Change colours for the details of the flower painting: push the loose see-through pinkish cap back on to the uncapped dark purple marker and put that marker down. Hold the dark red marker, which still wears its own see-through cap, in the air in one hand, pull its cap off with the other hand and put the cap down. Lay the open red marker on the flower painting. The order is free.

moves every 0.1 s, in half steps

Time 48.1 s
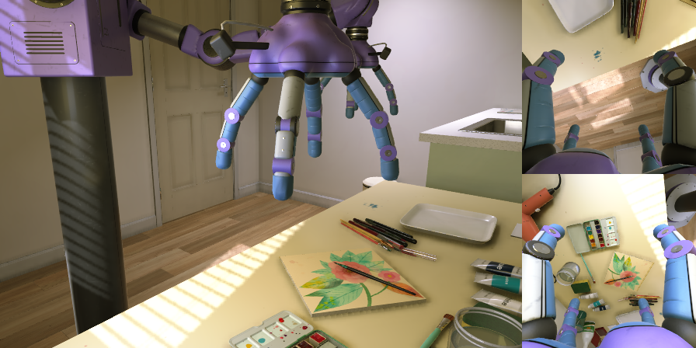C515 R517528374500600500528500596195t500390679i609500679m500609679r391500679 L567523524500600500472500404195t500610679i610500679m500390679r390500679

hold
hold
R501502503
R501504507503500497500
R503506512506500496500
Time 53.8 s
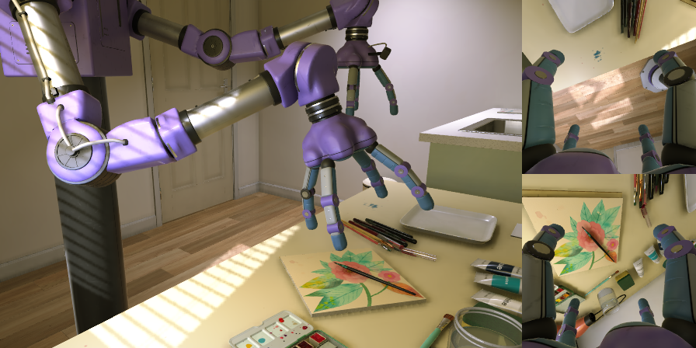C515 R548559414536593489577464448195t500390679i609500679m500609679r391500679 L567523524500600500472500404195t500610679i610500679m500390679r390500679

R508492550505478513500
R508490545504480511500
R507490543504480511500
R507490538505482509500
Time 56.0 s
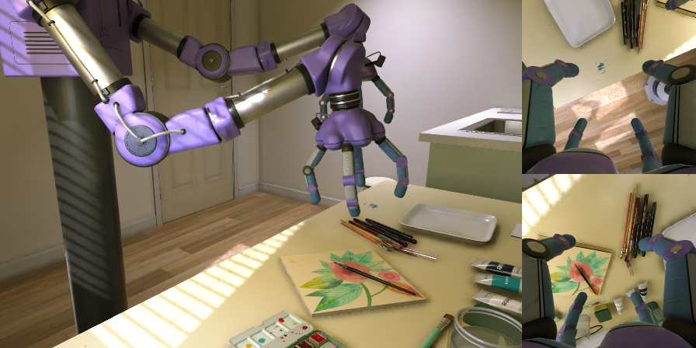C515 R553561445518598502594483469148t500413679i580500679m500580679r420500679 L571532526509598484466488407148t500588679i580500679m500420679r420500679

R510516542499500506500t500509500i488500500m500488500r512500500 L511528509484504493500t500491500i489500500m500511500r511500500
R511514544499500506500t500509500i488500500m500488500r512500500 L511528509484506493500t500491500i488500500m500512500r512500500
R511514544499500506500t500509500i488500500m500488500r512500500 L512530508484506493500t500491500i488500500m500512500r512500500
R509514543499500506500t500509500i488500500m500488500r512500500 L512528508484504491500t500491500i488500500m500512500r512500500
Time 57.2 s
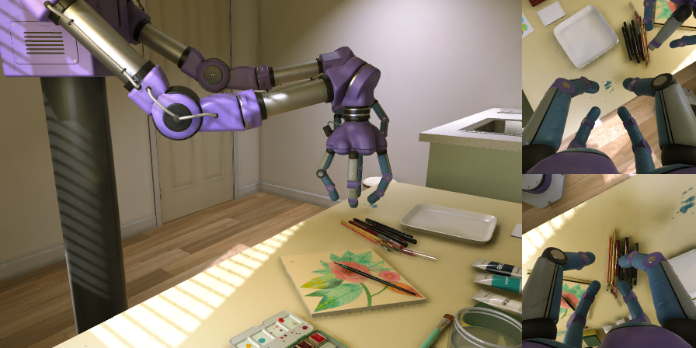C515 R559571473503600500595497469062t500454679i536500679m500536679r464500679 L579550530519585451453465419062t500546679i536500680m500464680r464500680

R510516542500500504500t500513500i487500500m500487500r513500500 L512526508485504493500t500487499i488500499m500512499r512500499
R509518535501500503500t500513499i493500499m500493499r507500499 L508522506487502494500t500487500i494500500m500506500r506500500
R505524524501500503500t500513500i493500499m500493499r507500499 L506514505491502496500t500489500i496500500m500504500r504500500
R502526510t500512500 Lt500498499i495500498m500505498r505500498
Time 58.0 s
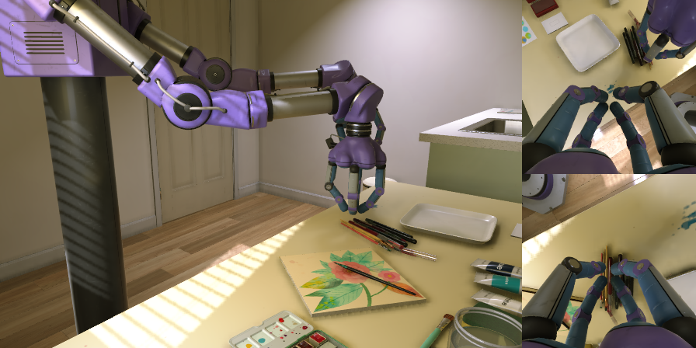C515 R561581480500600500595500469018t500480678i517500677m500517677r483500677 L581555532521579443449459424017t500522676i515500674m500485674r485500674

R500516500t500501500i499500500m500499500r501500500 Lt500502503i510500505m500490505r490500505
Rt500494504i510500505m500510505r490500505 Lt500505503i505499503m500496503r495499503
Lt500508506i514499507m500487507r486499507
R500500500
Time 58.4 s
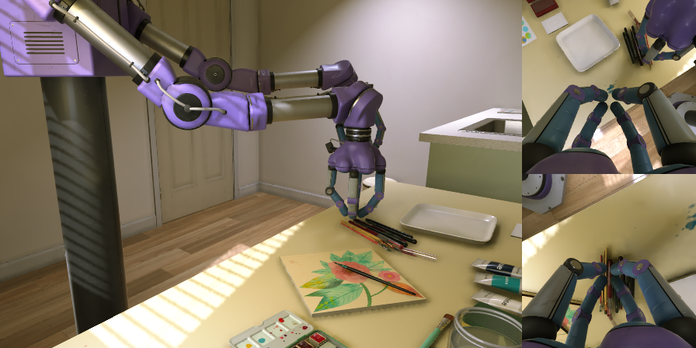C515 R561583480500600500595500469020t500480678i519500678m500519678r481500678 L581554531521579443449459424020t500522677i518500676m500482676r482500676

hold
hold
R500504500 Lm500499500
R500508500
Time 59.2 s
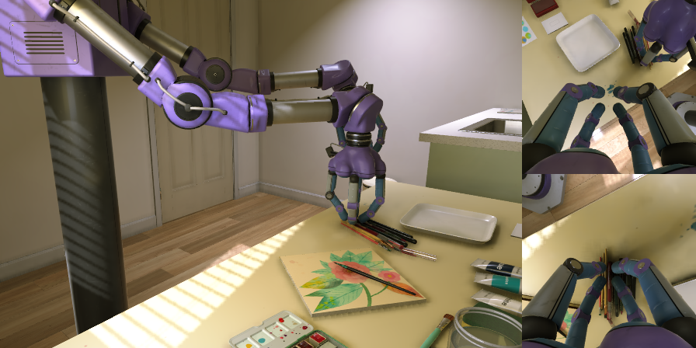C515 R561587480500600500595500469022t500479679i521500678m500521679r479500678 L581554531521579443449459424029t500524679i524500679m500476679r476500679

R513504506
R515502507
R512504508
R508508506
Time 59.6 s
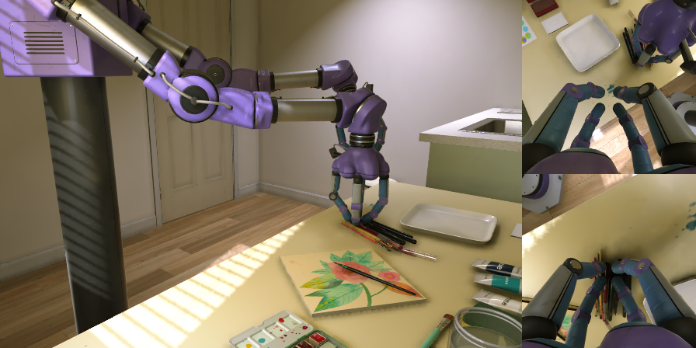C515 R564587482500600500595500469022t500479679i521500678m500520678r479500678 L581554531521579443449459424029t500524679i524500679m500476679r476500679

R505510504m500501501
R502510501
Rm501504503
Ri501501501m501506504
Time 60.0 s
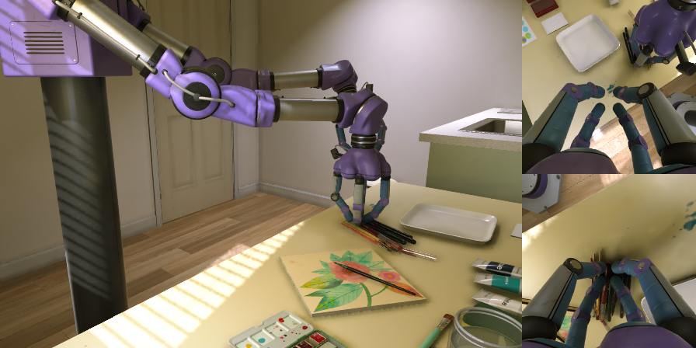C515 R565588482500600500595500469019t500479679i521500678m499517677r479499679 L581554531521579443449459424029t500524679i524500679m500476679r476500679

Rt500505500i496501500m501501503r499501500
Rm501500502
Rt500505500i495500500m501499502
Rt500505500i495500500m501498502
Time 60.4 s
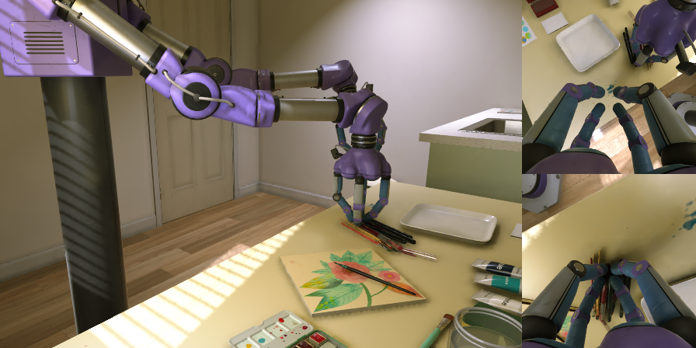C515 R565588482501600500595500469011t500484679i517500679m500514677r478499679 L581554531521579443449459424029t500524679i524500679m500476679r476500679

Rt500505500i495500500m500498502
Rt500503500i497500500m500495500
Rt500499499i500499499m500496499
Rt500506496i491499495m500492495r507500497
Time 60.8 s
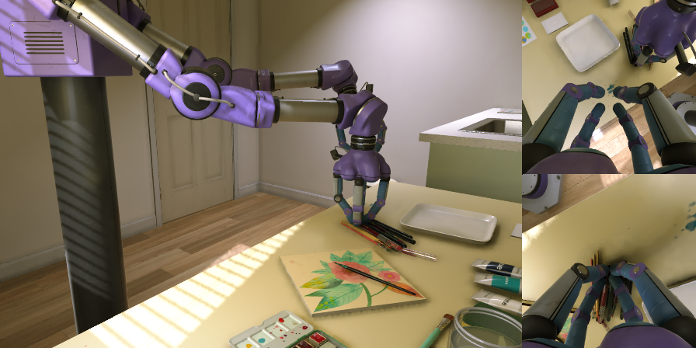C515 R564589482500600500595500469007t500486679i515501679m500513680r478500679 L581554532521579443449459424029t500524679i524500679m500476679r476500679

hold
Rm500495496
Rt500505498i491499495m500493496r506501497
Rt500506498i490499495m500491495r506501497
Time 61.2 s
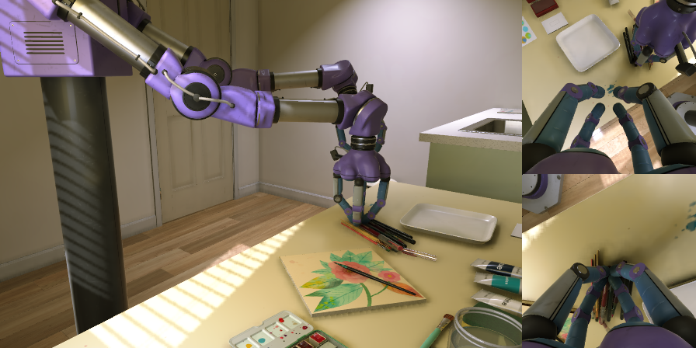C515 R564589482500600500595500469003t500489678i513501678m500512678r482499677 L581554531521579443449459424029t500524679i524500679m500476679r476500679

Rt500506497i489499494m500490494r507501496
Rt500507496i488498493m500488493r508501496
R500498500i487498492r508502495
R500490500498500499500t500508495i486498492m500486492r509502495
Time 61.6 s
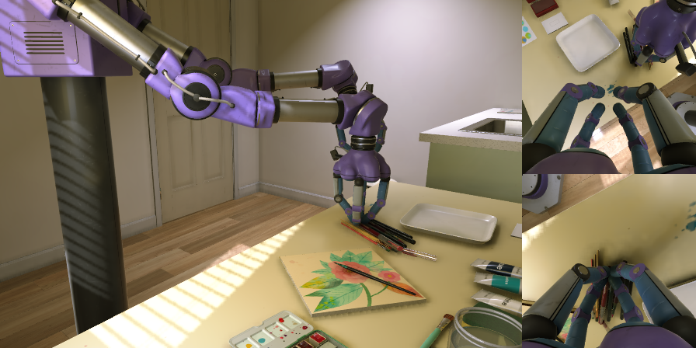C515 R564589482500600500595500469002t500490678i513502678m500512678r484498676 L581554531521579443449459424029t500524679i524500679m500476679r476500679

R499480502496500498500i485498491m500485491r510502495
R499466502496498498500t500509494i484498490m500484490r510502494
R497460501496494498500t500510494i482498489m500483489r511502493
R493464501497484497500m500481489r512503493
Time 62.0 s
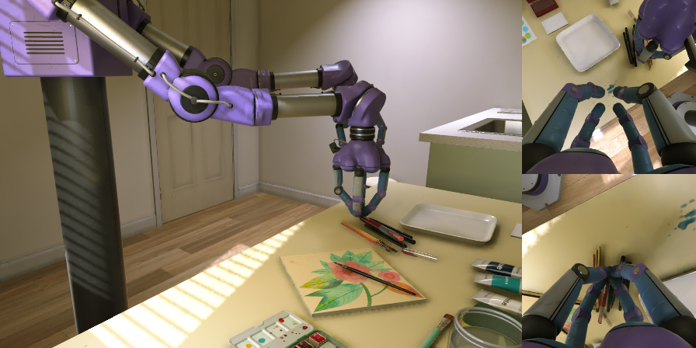C515 R564582482502600498596498471002t500491677i513503678m500512678r485497675 L581554531521579443449459424029t500524679i524500679m500476679r476500679

R488476503500474496500t500511494i480497488m500480488r513503493
R487482505501468494500t500512493i479497487m500479487r513503492
R486486502503464493500t500512492i478497486m500478486r514503491
R484486502503462493500t500513491i477497485m500477485r515503490
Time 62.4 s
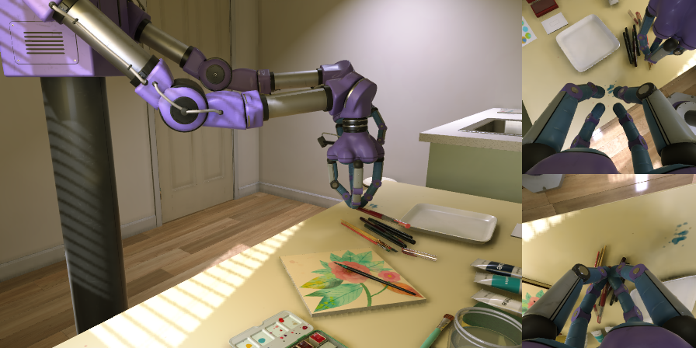C515 R562578483507600500600493493001t500491677i513503678m500512678r485497675 L581554532521579443449459424029t500524679i524500679m500476679r476500679

R484486502503460493500t500514491i476497484m500476484r516503490
R485486504505460494500t500514491i476497483m500475483r517504489
R483488503504462495500t500515490i475497482m500474482r518504488
R482488501506462496500t500516489i474497481m501473481r519504487
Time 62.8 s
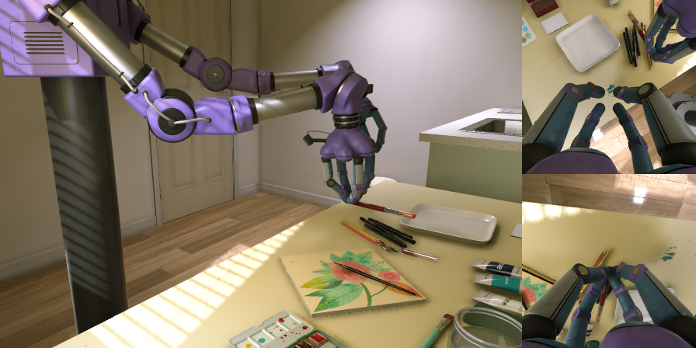C515 R558575483511599506597488521001t500491677i512504678m499512678r486496675 L581554531521579443449459424029t500524679i524500679m500476679r476500679

R483486503506462496500
R484488502506462496500
R483488503506462496500
R481488503508462497500i474496482m501473480
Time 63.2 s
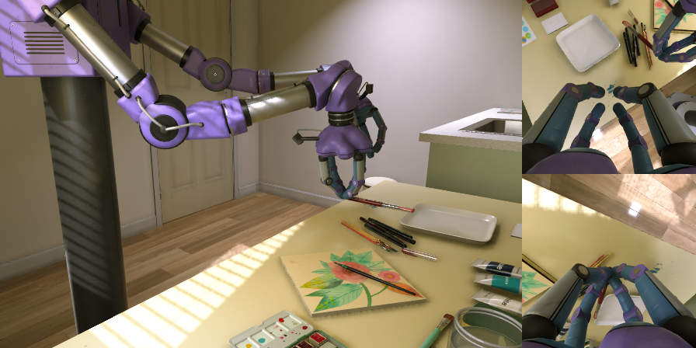C515 R555572484512598513587483547000t500492676i512505678m499512678r486496674 L581554532521579443449459424029t500524679i524500679m500476679r476500679

R481486503508462497500 L498500495
R481486503508462497500 L489498484498502499500
R479486502509462500500 L479494469494504499500
R480486500509460500500 L466490450489504500500
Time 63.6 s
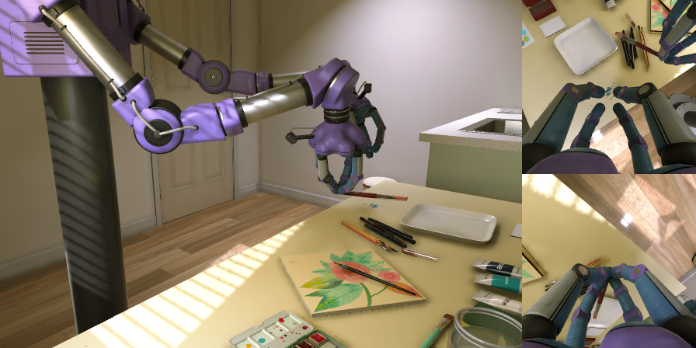C515 R550569485509597522570478568000t500492676i512505678m499512678r486496674 L579554528521578441448458426029t500524679i524500679m500476679r476500679

R482486501509460500500 L457488435487506501500
R479488502508462501500 L453488429485508500500
R479488502508462501500 L459494434487506499500
R481486503508462501500 L474508445491504500500
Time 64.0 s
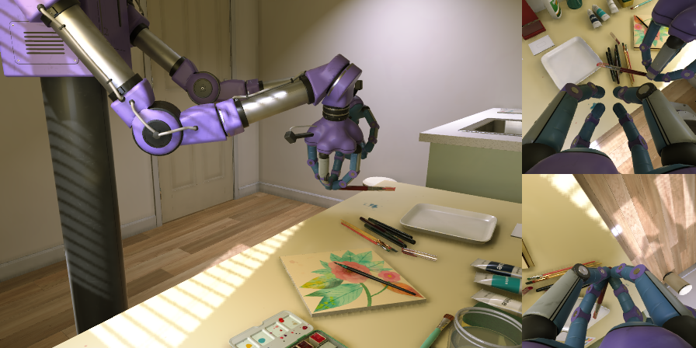C515 R546566486501596529548473584000t500492676i512505678m499512678r486496674 L570551514519572434445452432029t500524679i524500679m500476679r476500679

R483486503508466501500 L490516458493502501500
R488490503506474501500 L501518474
R491496500504482502500 L502514486
hold
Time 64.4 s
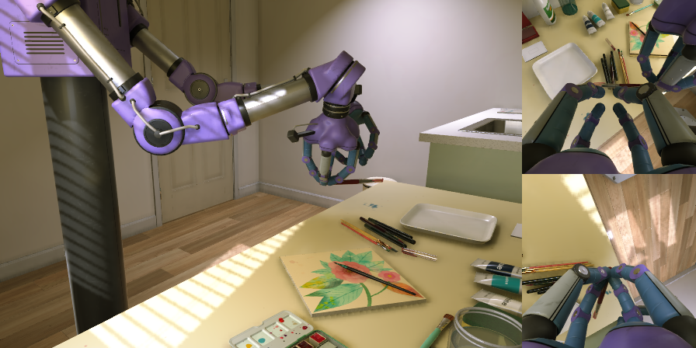C515 R543564486495594533530470590000t500492676i512505678m499512678r486496674 L569554507518570431444450434029t500524679i524500679m500476679r476500679

R498500499
hold
hold
R500502500501496498500 L500500500
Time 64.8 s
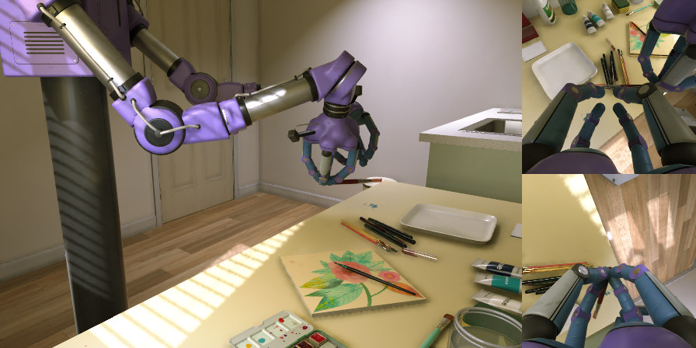C515 R542564486494594533530470591000t500492676i512505678m499512678r486496674 L569555507518570431444450434029t500524679i524500679m500476679r476500679

R498500499502494495500
R495500498503492488500
R493500497505488485500 L499500497
R495500496504490486500 L499506493
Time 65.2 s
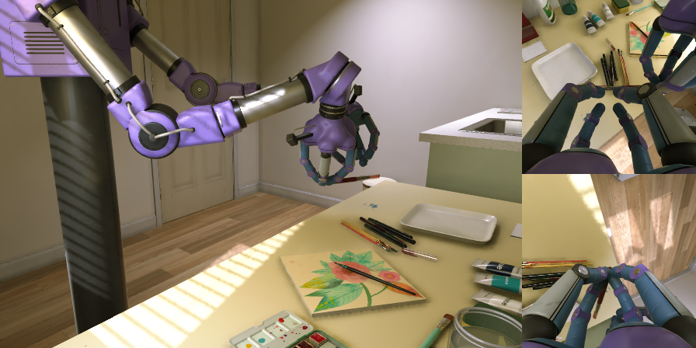C515 R542564486499594535521466592000t500492676i512505678m499512678r486496674 L569555507518570431444450434029t500524679i524500679m500476679r476500679

R497500497502492490500 L497512488
L496518481
L496522474
L500526471
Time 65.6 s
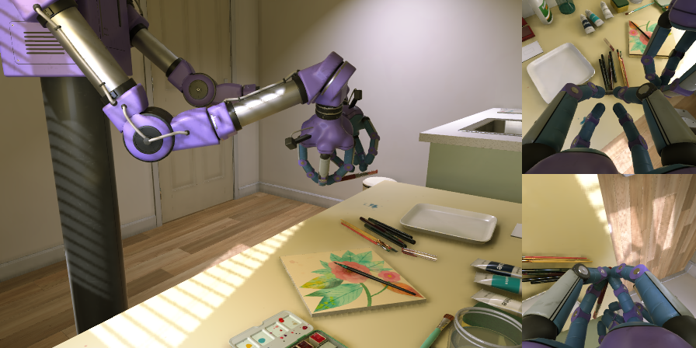C515 R541564485502593536516464592000t500492676i512505678m499512678r486496674 L568558503518570431444450434029t500524679i524500679m500476679r476500679

L502524477
L503518484
L503512488
hold
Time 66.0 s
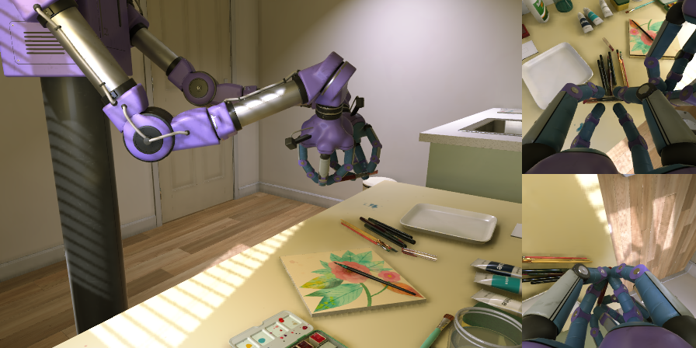C515 R541564485502593536517464592000t500492676i512505678m499512678r486496674 L569562499518570431444450434029t500524679i524500679m500476679r476500679

hold
hold
Lt500494500i495500500m500505500r505500500
hold
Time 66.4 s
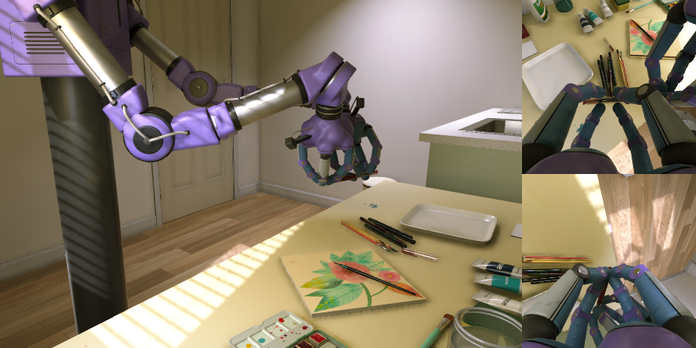C515 R541564485502593536517464592000t500492676i512505678m499512678r486496674 L569562499518570431444450434024t500521679i522500679m500478679r478500679

Lt500494500i495500500m500505500r505500500
Lt500494500i499500500m500501500r506500500
Lt500492495i490499494m500512493r511500494
Lt500486491i479499488m500523487r521500487
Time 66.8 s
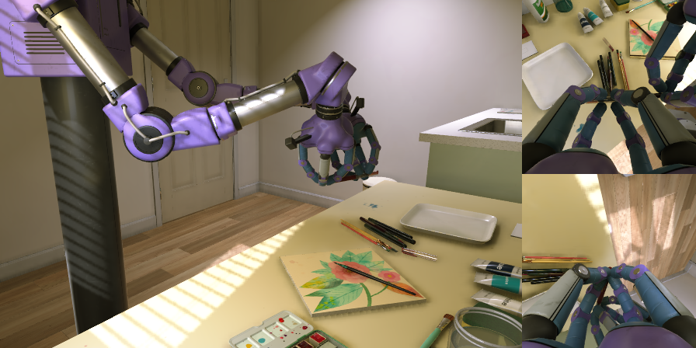C515 R541564485502593536517464592000t500492676i511505678m499512678r486496674 L569562499518570431445450434016t500517679i517501677m499481678r483499678

Lt500480486i474500483m501529481r528501480
Lt500482488i477499485m503525484r524502484
Li482497488m505520487
Lt500484490i482496489r523505485
Lm506520487
Li482495488
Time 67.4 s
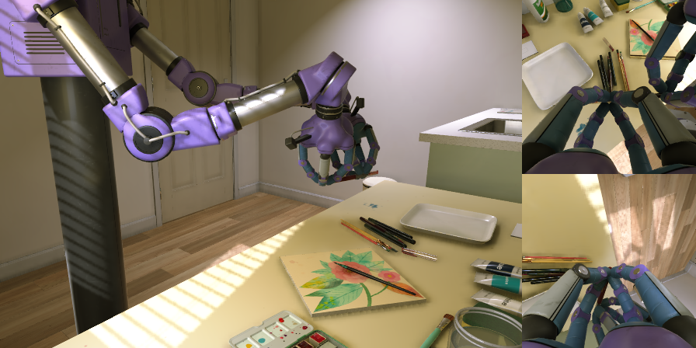C515 R541564485502593536517464592000t500492676i511505678m499512678r486496674 L569562499518570431445450434008t500514677i513503675m497486676r485498677

L502500501r523506484
R496502498 L504500502
R493502497 L507498503
R487502494r519504488 L513498506t499485490i482494488m507519487r523507483
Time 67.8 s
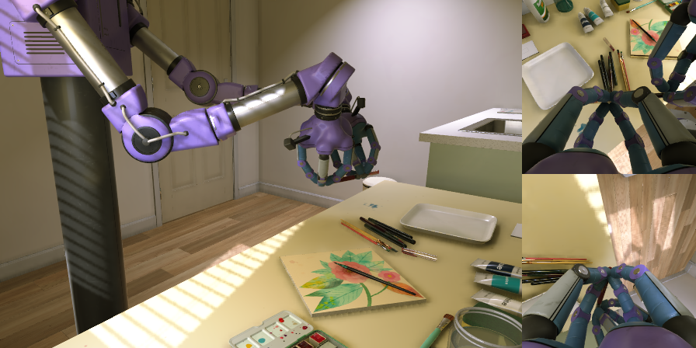C515 R540564485502593536517464592000t500492676i511505678m499512678r486496674 L570562500518570431444450434008t500513676i513503675m497486676r485498677

R483500495 L517498505
R479502493 L523498508t499485490i482493488m508520487r523509483
R474504490 L526496510
R470504489i474495482 L529496513
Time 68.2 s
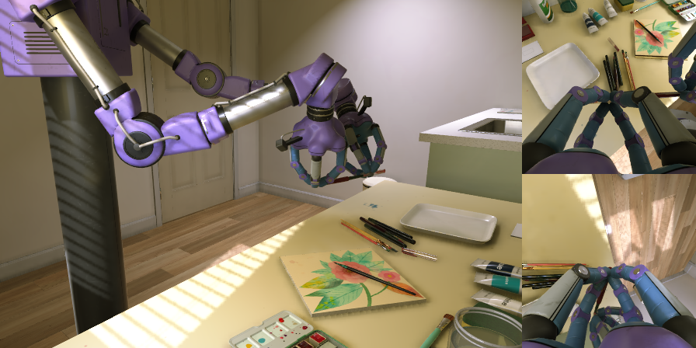C515 R536564483502593536516464592000t500492676i511505677m499512678r486496674 L575562501518570431444449434008t500513676i513503675m497486676r485498677

R472502490 L527498512
R479502493 L522498510t499485490i482492488m509519487r523511483
R488502497 L512498503t499485491
Lt499485491r524512483
